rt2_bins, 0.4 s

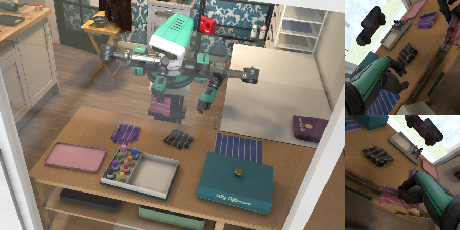R 442 -14 920, -1 0 -100, 99 -14 -1, 0, tips 13 40 125, 25 49 125, 4 51 126, -10 43 56, -22 41 51. L 491 227 921, 0 0 -100, -86 51 0, 19, tips 15 -30 124, 23 -63 125, 6 -64 125, -10 -40 66, -21 -39 59. Base. Camera 2040 152 1993, -81 -5 -59, -11 99 7

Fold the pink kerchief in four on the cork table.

0 128 130 101 129 134 131 255 128 128 128 128 128 128 128 128 128 128 128 128 128 128 128 128 128 128 128 128 128 205 128 128 128 128 128 128 128 128 128 128 128 128 128 128 128 128 128 128
